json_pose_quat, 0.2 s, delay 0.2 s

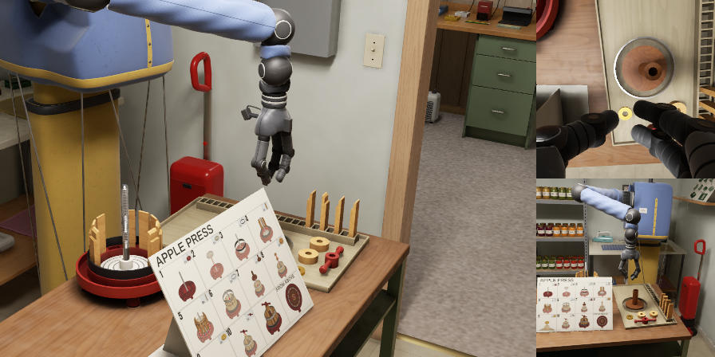R 816 -131 252, 0 1 -100, -11 99 1, 14, tips 0 -19 176, 15 18 178, -15 17 178. Camera 1908 -1496 948, -58 72 -37, 77 64 5
{"arm": {"position": [0.816, -0.131, 0.252], "rotation": [0.002, 0.057, -0.998, -0.007], "gripper": 0.014, "thumb": [0.000, -0.019, 0.176], "index": [0.015, 0.018, 0.178], "middle": [-0.015, 0.017, 0.178]}}

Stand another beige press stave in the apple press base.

{"arm": {"position": [0.854, -0.027, 0.246], "rotation": [-0.001, -0.275, -0.961, -0.004], "gripper": 0.015, "index": [0.015, 0.017, 0.178]}}
